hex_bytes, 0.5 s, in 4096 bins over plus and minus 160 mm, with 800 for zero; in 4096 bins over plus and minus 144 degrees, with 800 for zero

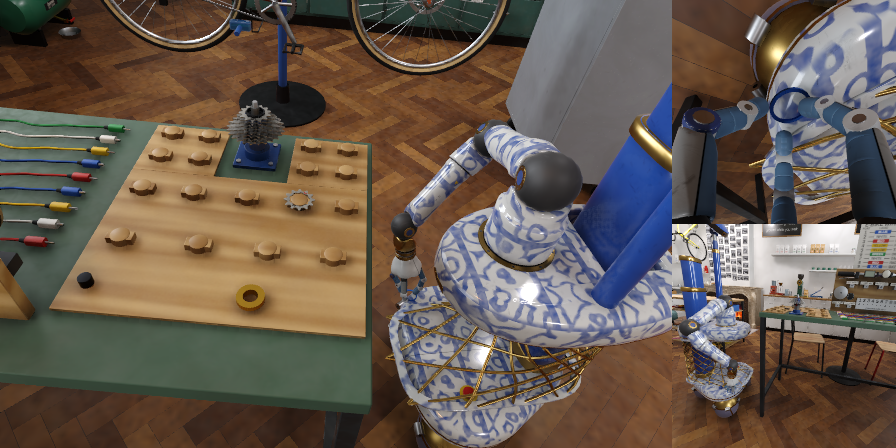R 309 1125 836, 20 96 -19, 65 -28 -71, 33, tips 0 -25 147, 21 12 147, -21 12 147. Base. Camera 1401, 5 71 70, 100 -8 0

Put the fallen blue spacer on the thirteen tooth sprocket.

8068197A1800800800C53800800800800800800800800800800800800
